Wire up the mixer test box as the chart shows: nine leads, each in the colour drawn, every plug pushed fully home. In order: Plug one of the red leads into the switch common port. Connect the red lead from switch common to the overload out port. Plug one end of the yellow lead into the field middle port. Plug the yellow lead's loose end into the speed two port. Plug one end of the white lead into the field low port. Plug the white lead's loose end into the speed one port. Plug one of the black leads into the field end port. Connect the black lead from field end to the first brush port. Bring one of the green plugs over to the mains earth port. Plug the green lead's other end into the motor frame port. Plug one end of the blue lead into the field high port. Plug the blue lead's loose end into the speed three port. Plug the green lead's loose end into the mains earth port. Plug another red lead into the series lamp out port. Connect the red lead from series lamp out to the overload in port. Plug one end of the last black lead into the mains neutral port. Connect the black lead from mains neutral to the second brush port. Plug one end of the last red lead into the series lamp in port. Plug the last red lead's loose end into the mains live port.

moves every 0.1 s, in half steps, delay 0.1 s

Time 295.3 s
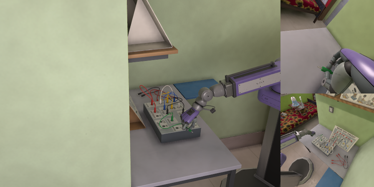C528 R564754620495599516411503454000t516537604i520556603m507532570r492529565l483531557e613698633

R487440545548534521500
R497458550550534519500
R508476555551534515500
R516492558551534511500
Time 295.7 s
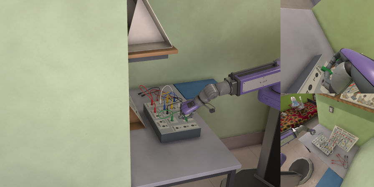C528 R562743630490587547403501477000t518537605i520556603m507532570r492529565l483531557e616695624

R526512561552536507500
R536532562550538505500
R542548557540538502500
R547558549526536499500
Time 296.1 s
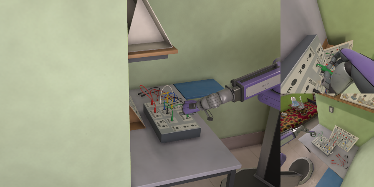C528 R569748645504565576400500506000t518537605i520556603m507532570r492529565l483531557e617707618

R544556537514530497500
R540548526508522499500
R526530517504514498500
R513514507
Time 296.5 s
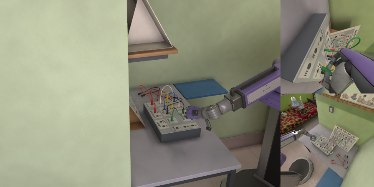C528 R577757650516560578402499521000t518537605i520556603m507532570r492529565l483531557e618717617

hold
hold
hold
Rt503519485i503486491
